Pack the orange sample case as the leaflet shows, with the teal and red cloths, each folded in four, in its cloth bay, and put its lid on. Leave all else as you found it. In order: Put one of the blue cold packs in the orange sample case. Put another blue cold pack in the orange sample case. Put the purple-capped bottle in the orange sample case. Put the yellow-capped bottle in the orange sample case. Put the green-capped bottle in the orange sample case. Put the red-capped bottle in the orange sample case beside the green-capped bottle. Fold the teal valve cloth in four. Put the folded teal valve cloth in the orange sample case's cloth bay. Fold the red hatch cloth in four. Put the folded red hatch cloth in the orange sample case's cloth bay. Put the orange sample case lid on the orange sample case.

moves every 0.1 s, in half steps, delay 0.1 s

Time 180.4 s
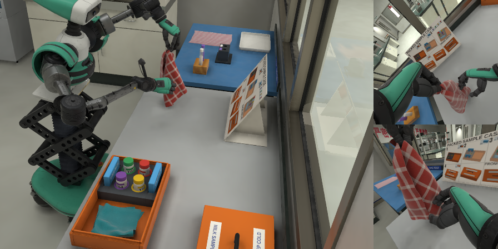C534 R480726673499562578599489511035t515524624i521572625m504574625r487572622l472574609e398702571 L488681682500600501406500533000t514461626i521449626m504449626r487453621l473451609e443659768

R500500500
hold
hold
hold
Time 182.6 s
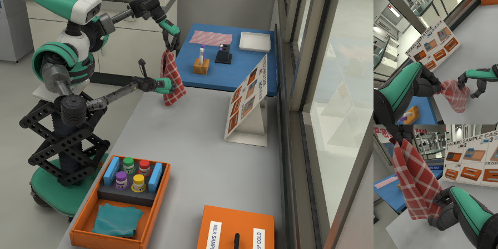C534 R480726673499562578599489510039t515520624i521573625m504574625r487574622l472576609e398702571 L488681681500600501406500533000t514461626i521449626m504449626r487453621l473451609e443659768

hold
R497502512
R492506523
R484516528
R478522526
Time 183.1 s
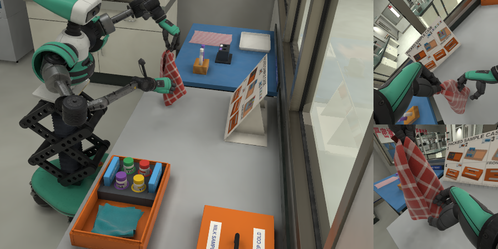C534 R480726675499562579599489510039t515520624i521573625m504574625r487574622l472576609e399703572 L488681681500600501406500533000t514461626i521449626m504449626r487453621l473451609e443659768

R480524522
R484518517
R489510511
hold
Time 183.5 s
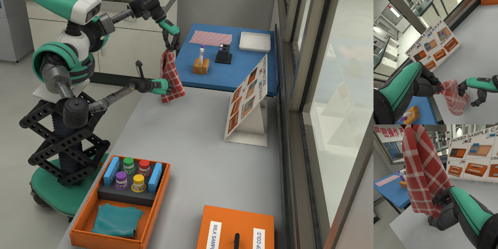C534 R475731680499562579599488510039t515520624i521573625m504574625r487574622l472576609e399707573 L488681681500600501406500533000t514461626i521449626m504449626r487453621l473451609e443659768

hold
hold
hold
R500500500
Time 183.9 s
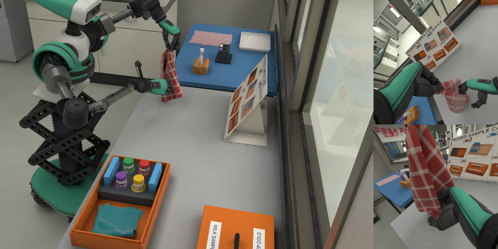C534 R475731680499562579599488510039t515520624i521573625m504574625r487574622l472576609e399707573 L488681681500600501406500533000t514461626i521449626m504449626r487453621l473451609e443659768

hold
hold
hold
hold
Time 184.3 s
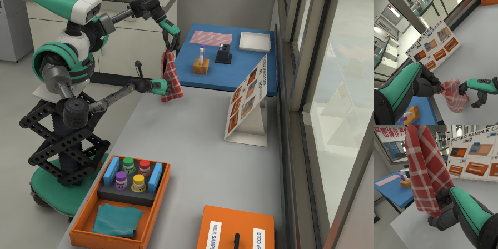C534 R475731680499562579599488510039t515520624i521573625m504574625r487574622l472576609e399707573 L488681681500600501406500533000t514461626i521449626m504449626r487453621l473451609e443659768

hold
hold
hold
hold
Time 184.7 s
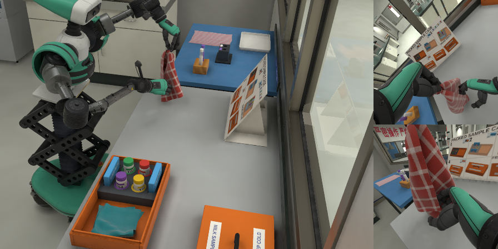C534 R475731680499562579599489510039t515520624i521573625m504574625r487574622l472576609e399707573 L488681681500600501406500533000t514461626i521449626m504449626r487453621l473451609e443659768

hold
hold
hold
hold
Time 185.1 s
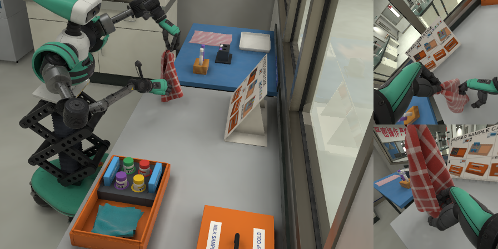C534 R475731680499562579599489510039t515520624i521573625m504574625r487574622l472576609e399707573 L488681681500600501406500533000t514461626i521449626m504449626r487453621l473451609e443659768

hold
hold
hold
hold
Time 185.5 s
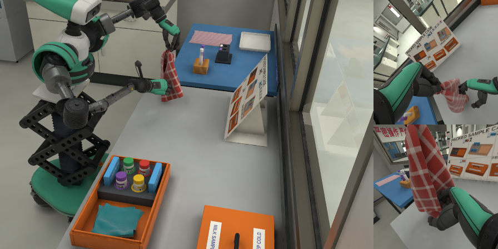C534 R475731680499562579599489510039t515520624i521573625m504574625r487574622l472576609e399707573 L488681681500600501406500533000t514461626i521449626m504449626r487453621l473451609e443659768

hold
hold
hold
hold
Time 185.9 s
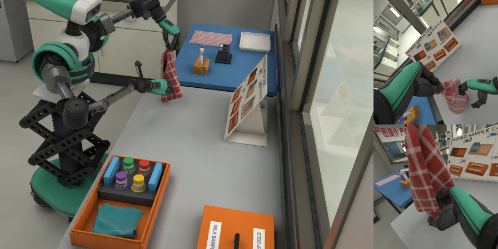C534 R475731680499562579599489510039t515520624i521573625m504574625r487574622l472576609e399707573 L488681681500600501406500533000t514461626i521449626m504449626r487453621l473451609e443659768

hold
hold
hold
Rt500503500i500497500m500498500r500496500l500497500
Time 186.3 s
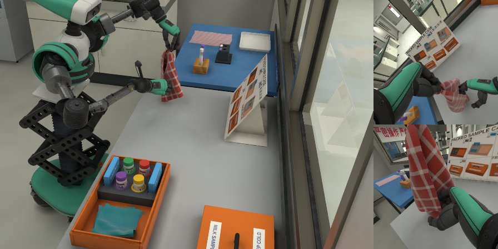C534 R475731680499562579599489510039t515520624i521573625m504574625r487574622l472576609e399707573 L488681681500600501406500533000t514461626i521449626m504449626r487453621l473451609e443659768

Rt500505500i500495500m500495500r500494500l500495500
Ri500495500r500494500l500495500
Rt500504500i500495500m500495500r500494500l500495500
Rt500503500i500495500m500495500r500494500l500495500
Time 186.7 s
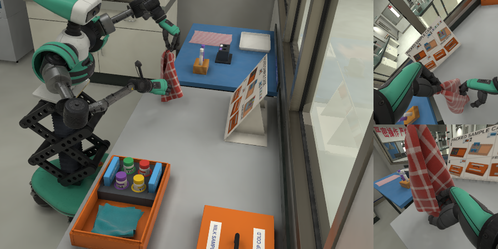C534 R475731680499562579599489510030t515524624i521569625m504570625r487568622l472571609e399707573 L488681681500600501406500533000t514461626i521449626m504449626r487453621l473451609e443659768

Rt500503500i500495500m500495500r500494500l500495500
Rt500503500i500495500m500495500r500494500l500495500
Rt500504500i500495500m500495500r500494500l500495500
Ri500495500m500495500r500494500l500495500
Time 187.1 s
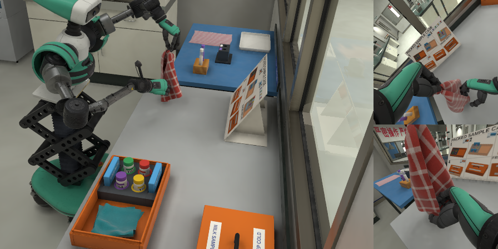C534 R475731680499562579599489510020t515528624i521562625m504563625r487560622l472564609e399707573 L488681681500600501406500533000t514461626i521449626m504449626r487453621l473451609e443659768

Rt500504500i500495500m500495500r500494500l500495500
Rt500504500i500495500m500495500r500494500l500495500
Rt500504500i500494500m500495500r500494499l500495500
Rt500504500i500494500m500495500r500494499l501495500
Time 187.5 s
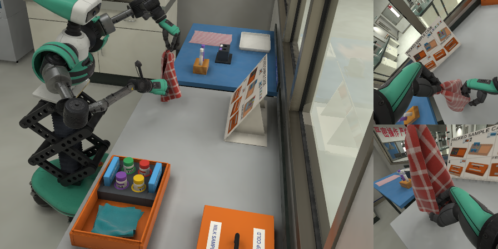C534 R475731680499562579599489510010t515532624i521556626m504557625r487553622l472559609e399707573 L488681681500600501406500533000t514461626i521449626m504449626r487453621l473451609e443659768

Rt500504500i500494499m500495500l501495500
Rt499504500i500494498m500495500l500495500
Rt499505500m500495500l500495500
Rt500505500i500497499m500495500
